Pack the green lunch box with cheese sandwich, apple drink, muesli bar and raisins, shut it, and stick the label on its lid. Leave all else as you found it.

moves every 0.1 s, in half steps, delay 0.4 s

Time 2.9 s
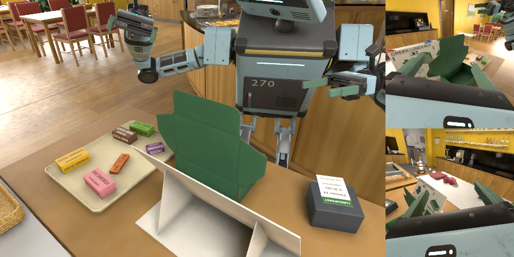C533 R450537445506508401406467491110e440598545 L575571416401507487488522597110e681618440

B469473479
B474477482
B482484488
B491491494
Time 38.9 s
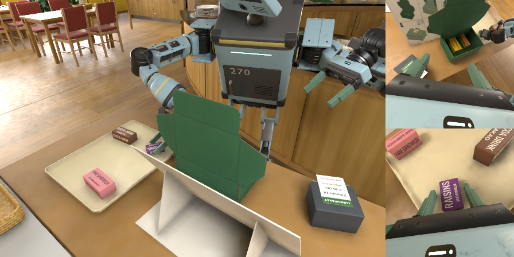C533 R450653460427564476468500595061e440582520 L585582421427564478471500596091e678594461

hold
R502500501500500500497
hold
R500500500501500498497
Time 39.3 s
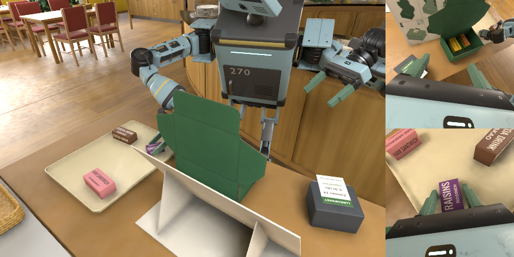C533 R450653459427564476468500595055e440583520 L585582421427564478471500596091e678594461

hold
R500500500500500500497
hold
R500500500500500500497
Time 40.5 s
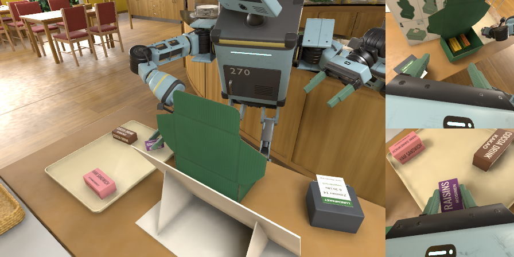C533 R451643459428564475468500595045e439577521 L585582421427564478471500596091e678594460

R595462462500480500500e550462445
R599472460500480500500e559456441
R598474457500480500500e561466445
R594482452500478500500e561486450
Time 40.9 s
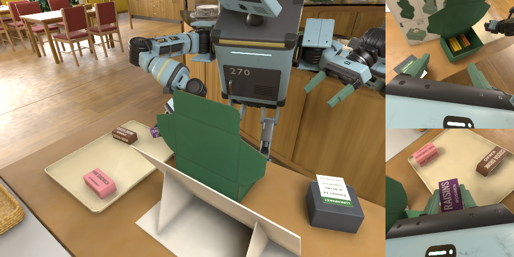C533 R463628454430564469459500591045e443570516 L585582421427564478471500596091e678594460

R593484442500478500500e562494452
R589496438500478500500e562502455
R587500432500476500500e562504460
R581508427500476500500e563512462
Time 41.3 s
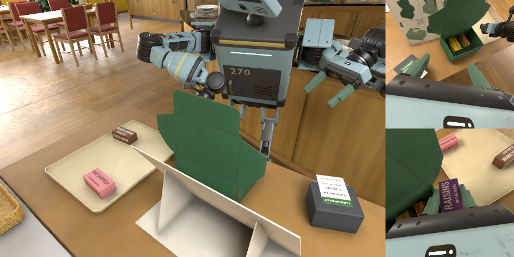C533 R484622445436564458445500584045e456563504 L585581421427564478471500596091e678594461

R577512422498478499500e566514464
R572516422498478499500
R567516428500478500500
R553514443500484500500
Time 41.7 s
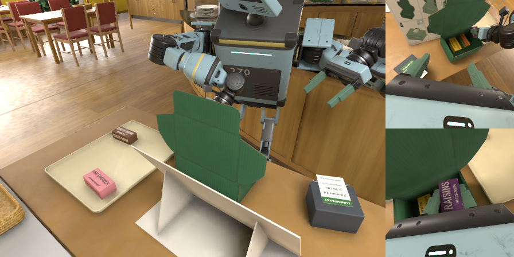C533 R503622430443564448432499574045e470564495 L585582421427564478471500596091e678594461

R536508461498488499500
R516504479
hold
hold
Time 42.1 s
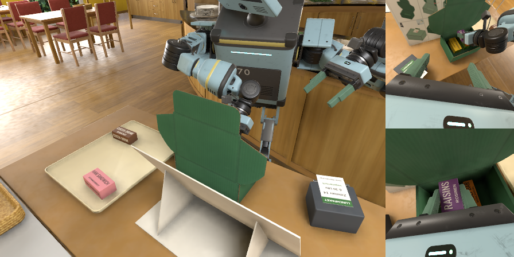C533 R517625415451564441423499563045e482568489 L585582421427564478471500596091e678594461

hold
hold
hold
R497500501
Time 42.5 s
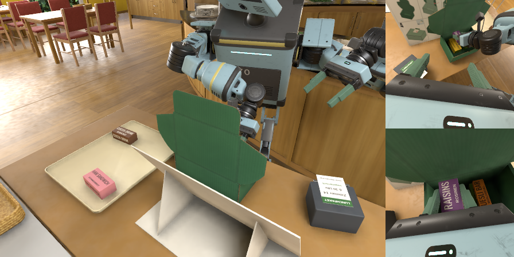C533 R519626413453564439421500561045e484569489 L585582421427564478471500596091e678594461

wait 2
R498502499
R492516493
R486536488
R486552488
R492560493
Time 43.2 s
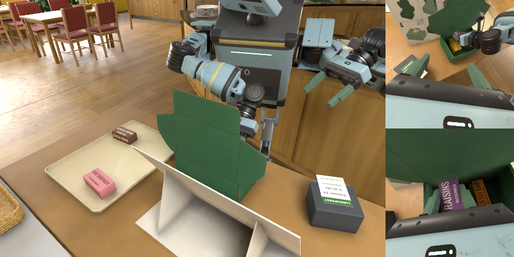C533 R519626413453564439421500561045e484569489 L585582421427564478471500596091e678594461

R497552498
R500538500
R500528500
R500526500e508508498
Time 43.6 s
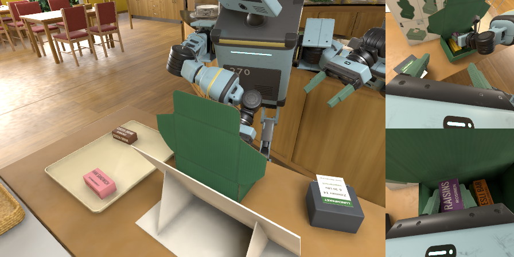C533 R516634410453564439421500561045e484575488 L585582421427564478471500596091e678594461

R500514500e509502496
R500504500500500500513
hold
hold
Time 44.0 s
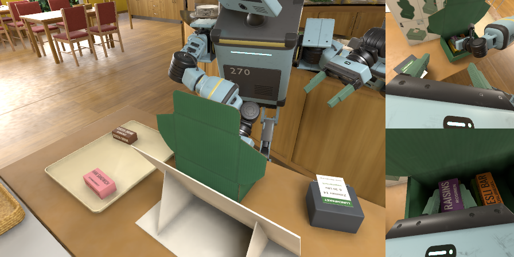C533 R516643410453564439421500561045e485579488 L585582421427564478471500596091e678594461

hold
hold
hold
R503476502
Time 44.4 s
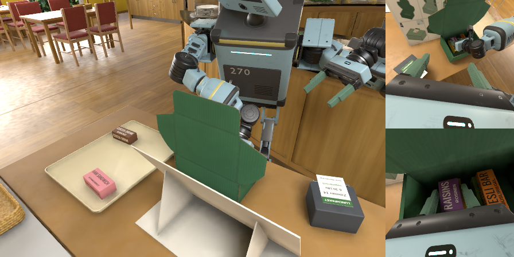C533 R516644410453564439421500561058e486579488 L585582421427564478471500596091e678594461

R505448507
R501424519500496500500
R494416531503492499500
R478422550503482499500
R467436566503474499500
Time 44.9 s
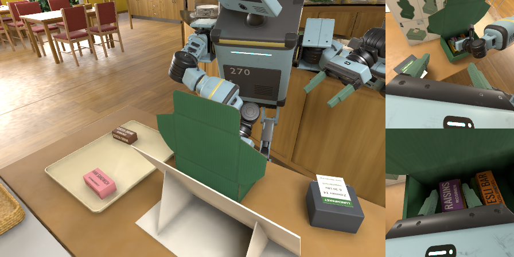C533 R517639411453564439421500561058e485576488 L585582421427564478471500596091e678594461

R458446577504470498500e399446560
R457452579505470499500e401448573
R457458579505468499500e406462580
R459462576505470499500e412472586
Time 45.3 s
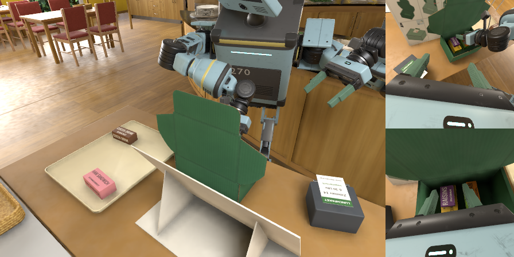C533 R513623421461565435414499551058e470564495 L585582421427564478471500596091e678594461

R468466560504476498500e435478573
R477480544503484499500
R488488521503492499500
R496498507
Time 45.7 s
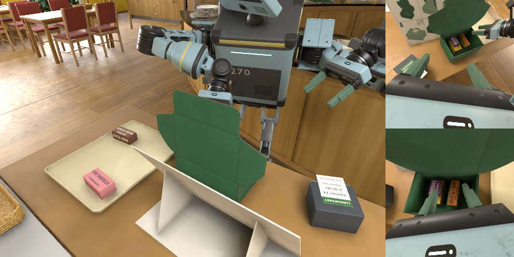C533 R504612438478568430405500530058e450555511 L585581421427564478471500596091e678594461

hold
hold
E502500
E517498
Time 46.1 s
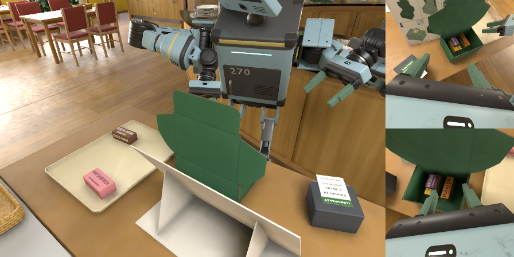C533 R501610444484570430403500522058e444554519 L585582421427564478471500596091e678594461

E545495
E580491
E610487
E630485
E633484
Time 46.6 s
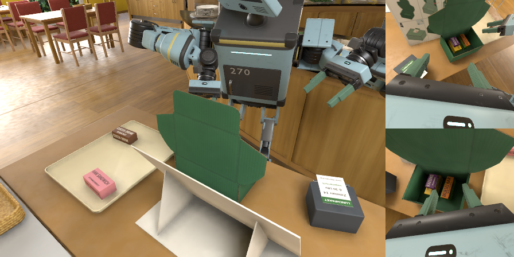C533 R501610444484570430403500523058e444553519 L585582421427564478471500596091e678594461

E622486
E596489
E560493
hold
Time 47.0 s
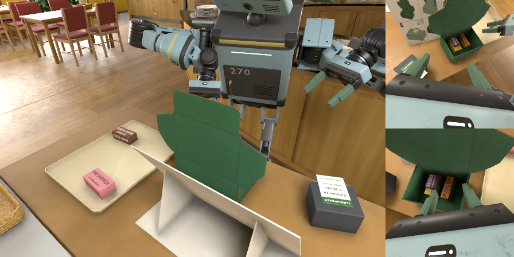C533 R501610444484570430403500523058e444553519 L585582421427564478471500596091e678594461

hold
hold
hold
hold
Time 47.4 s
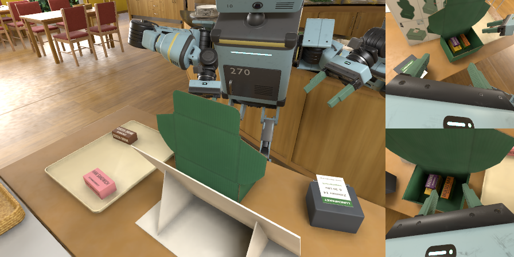C533 R501610444484570430403500523058e444553519 L585582421427564478471500596091e678594461

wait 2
B500504491
B500511475
B499519457
R504500497 B499524445
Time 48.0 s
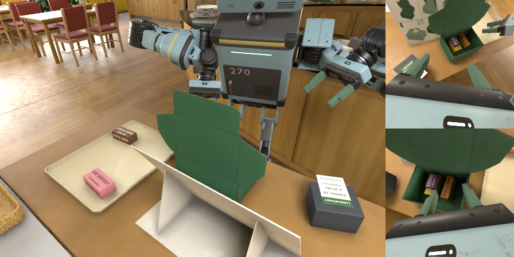C533 R501610444484570430403500523058e444553519 L585582421427564478471500596091e678594461

B499527439
B499526440
B499523447
B499517461
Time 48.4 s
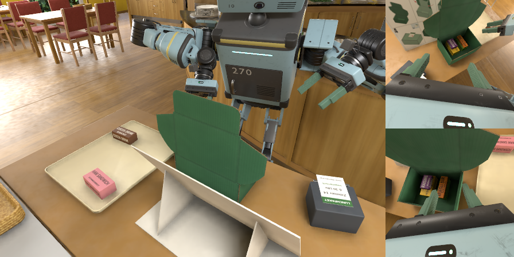C533 R494610450476570432406500533058e446553531 L575582418425564486482500598091e673594447

B500509479
hold
hold
hold
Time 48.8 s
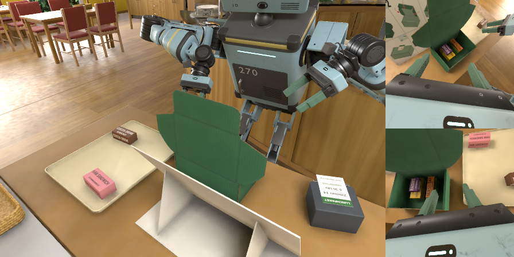C533 R488610460466570437412500548058e453554548 L562582415423564498498500600091e663594429

hold
hold
hold
hold
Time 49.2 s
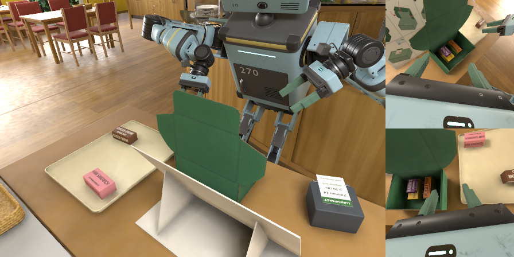C533 R487610461465570437413500549058e453554549 L561582415424564499499500600091e662594428

R491498500500492500500 L496500495499504498500
R481496497503484501500 L491498489498506495500
R467496495503476501500 L484498483496510491500
R461494496504470500500 L479498479495512489500
R457494497504466500500 L478498475497514488500
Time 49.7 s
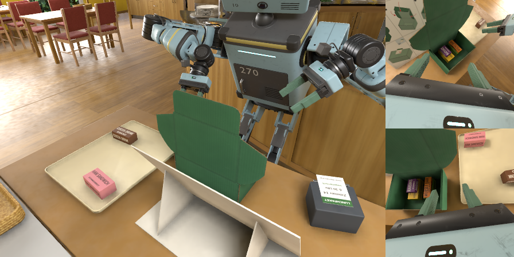C533 R487610461465570437412500548058e452554550 L561582415424564499499500600091e661594427

R456492495503464501500e488498556 L477496473496516486500
R458494495503466501500 L476496471495518485500
R460492494505466502500 L474496470493518485500
R462494493505464502500 L474498470494518487500
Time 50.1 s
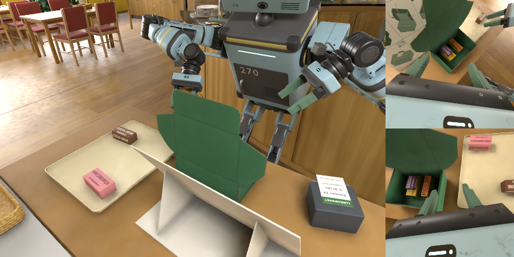C533 R480609460478572434405498530058e449555561 L558581411428570503507502600091e652593423

R465494491503464501496 L476498471494516487497
R468494488503466501500 L477498469494516487500
R472492486503466503500 L475498469493516485497
R479492483503464503500 L475502469495516485500e452462495
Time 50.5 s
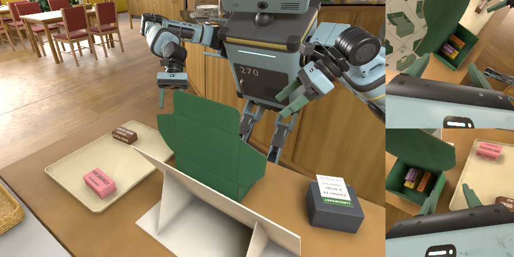C533 R471607459495574432400497505058e447555568 L552580405437577510521504598091e639589419

R482494480505464502497 L475504469493516485493e459454496
R483494477505464502500 L475508469494516487500e462452497
R487494475503464501497 L477510469494516487489e459458501
R492494473503464501500 L477514469494516487500e453462503
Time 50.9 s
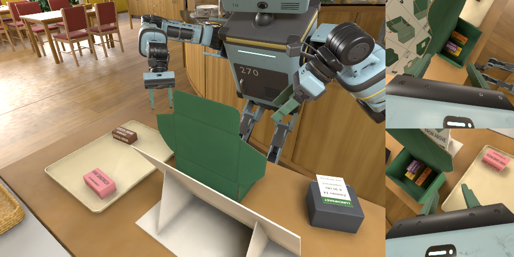C533 R464606456511575435402497479054e447558567 L547580398447584515533505594085e627582418

R494494472503466503497 L478518470494516487485e445468505
R495494469505466502500 L478526470494516487500e442478508
R495494469504466500497 L479530472494516487486
R498496470503466501500 L482530475495514489500
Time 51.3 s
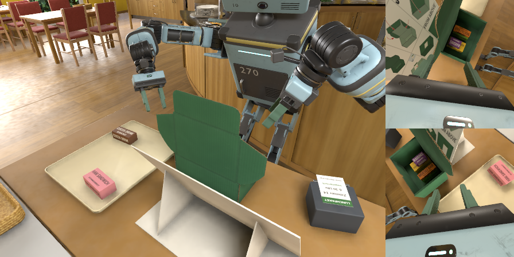C533 R461604451528577443411498454048e448562558 L542582391458589518546504589067e618572418

R497494473503468501497 L484524479496510491493
R496496477503476501500 L488522483497508493500
R497496484501484502497 L490514487498506495500
R499498492501492502500 L495508494
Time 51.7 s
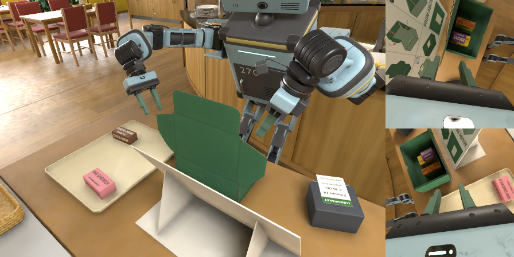C533 R460603444541579454426500433042e453565544 L537588385470593519556501583039e606568420

R499500498501498502497
R498500501500500500500
hold
R500500500
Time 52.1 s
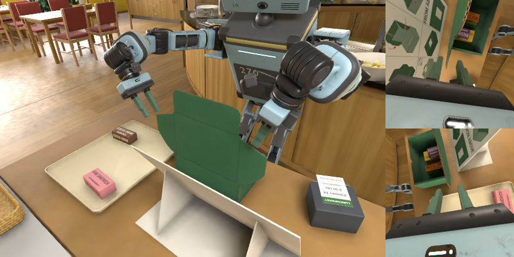C533 R460602440547580463438500421036e458565533 L535592382475595520561500579032e599566423

R502504499500500500497 L498502501500500500497
R510516493 L496516502499502498497
R520532487500500500493 L493530503497502499494
R525540482 L491540504
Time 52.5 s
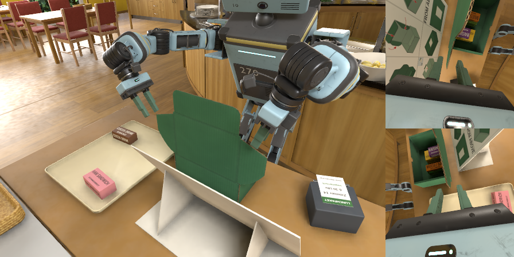C533 R459602440548580463439500421033e458565533 L535592382475595519561500579032e600566422

R526540480501500502494 L492540506500500500494
R524538480 L492536506
R519534485500500500496 L492530506500500500497
R511520491 L495520504
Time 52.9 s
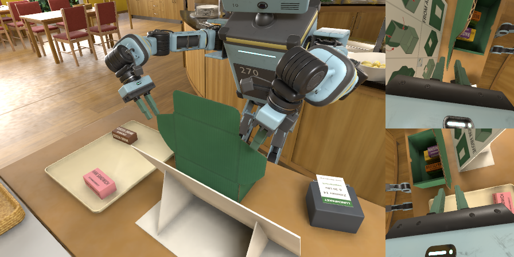C533 R462606438548580463439500421023e459568532 L534596382476595518562501579023e601569422

R505508496500500500487 L498508501500500500486
R502504499 L500504500
R502504499 L498504501
hold
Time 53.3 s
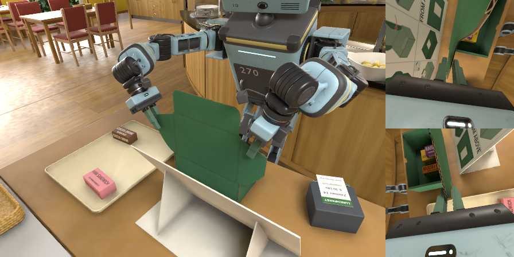C533 R467614435547580463439500421013e460571529 L532604384476595518562500579014e601573421

R502504499500500500500
hold
hold
R503504503498508501500 L502504504501490502500
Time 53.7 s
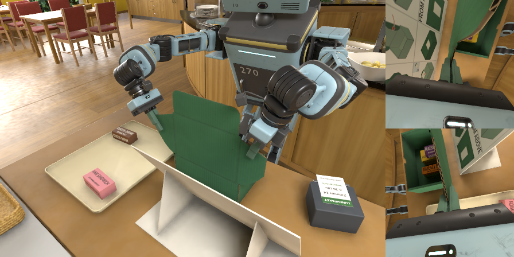C533 R467614434547580463438500421002e460571529 L532604384476595518562500579002e601574421

R507504506498518501500 L503504507499482503500
R513506510496526502500e470484546 L505506511499474503500
R516506511496532502500 L506506513499468503500
R518506512496536502500 L505506515500464504500
R520506511495538502500 L506506517500462504500
R522506510495538502500 L504506518500462504500
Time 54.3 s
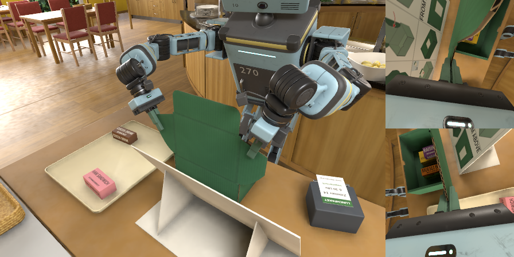C533 R468614436543580458432499427002e456569536 L533604385474595515555502584002e607576420

R522506510496536500500 L504506518500462504500
R523506507496536500500 L501508517500462504500
R524506505496536500500e511446504 L501508517501464506500
R525508502496536500500 L499508518501464506500
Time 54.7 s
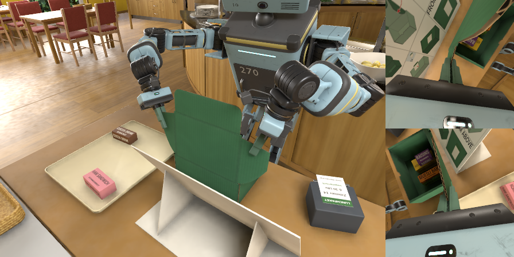C533 R472615439529579446415495448002e452563546 L535604388468595505531505595002e616581418

R527508501496534500500 L497508519501462506500
R527510501496534500500 L497510519501464506500
R527510501497534497500 L497510519501464506500
R527510501497534497500 L497510519501464506500
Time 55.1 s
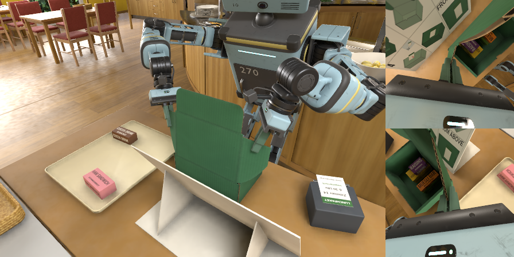C533 R475615441512576436404493474002e453553548 L536604391464593494503508600002e622584418

R527510501497534497500e513504470 L497510517501464506500
R525510498497534497500e515506465 L495510518501464506500
R524510496497532497500e518506461 L494510516501464508500
R523510492496532495500e522506457 L491510515503464507500
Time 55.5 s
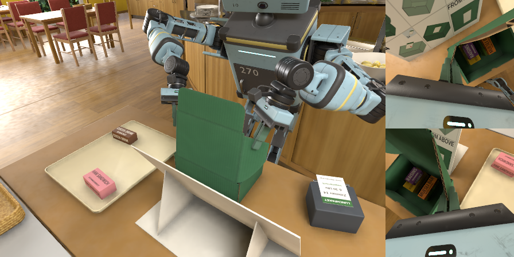C533 R480616442493573432400492502002e456549545 L536605395463591482475508596002e626585418

R525510491496534495500 L491512515503464507500
R525510491494534496500 L491512515501466508500
R523512492492532497500 L492512517501466508500
R524514494492530497500 L493514518500468511500
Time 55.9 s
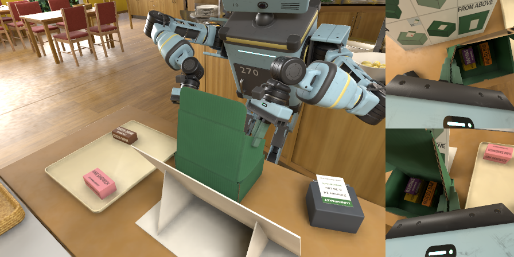C533 R484617442475569432404493528002e459550538 L536605398464589472450507586002e626587418

R523516496488528499500 L496518520497470512500
R522522501482520504500e525522463 L502524523489478516500
R520528506478512510500e526524464 L507530525482486519500
R517532508476504515500 L511534524478496519500
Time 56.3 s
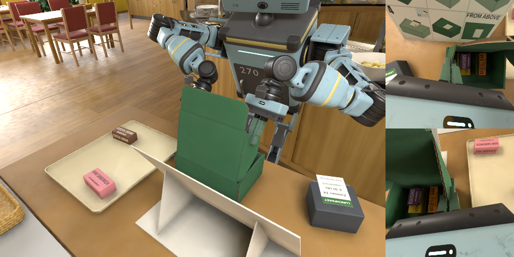C533 R488617441457565437416497554002e465553528 L535606401467586462428503569002e624589419

R513532510479496516500 L513536520479504516500
R510528509486492513500 L509532516483506512500
R507522506491494509500 L506526513489504505500
R505516502497496503500 L501520506496504500500
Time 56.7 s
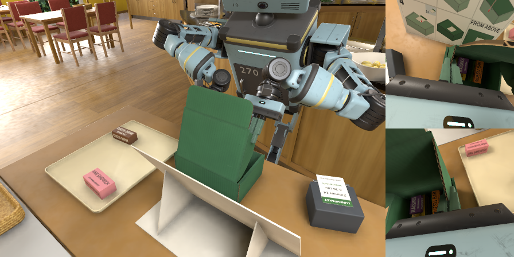C533 R492621442443550434425501566002e470559520 L537609406462575446418499557002e630594420

R504510500502496499500
hold
hold
L496510502503500497513
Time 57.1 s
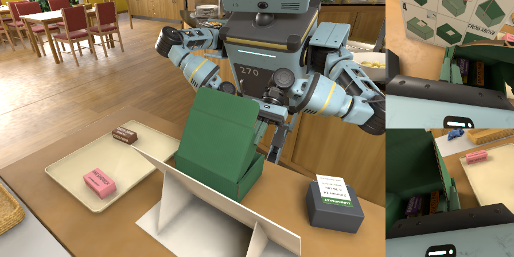C533 R493625444440534427423501564002e472563518 L540613409453563438420499560002e637598421

hold
L496510500
hold
L505492506
